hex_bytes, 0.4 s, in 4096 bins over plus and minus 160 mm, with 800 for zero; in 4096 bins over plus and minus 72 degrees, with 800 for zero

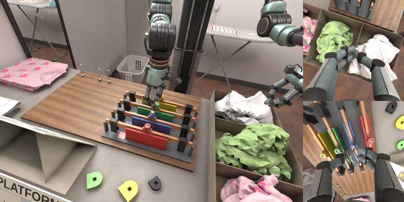R 38 380 452, 0 100 0, -54 0 -84, 19, tips 0 -19 145, 12 17 146, -12 18 147. L 460 350 444, -42 91 1, 3 1 100, 0, tips 0 6 144, 12 -3 146, -12 -3 146. Base. Camera 1397, 4 64 76, 100 -6 0

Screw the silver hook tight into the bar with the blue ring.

8008277FF7FF808ADEDBD800812806800800800800800800800800800800800800FFF800800800800800800800800800800800800
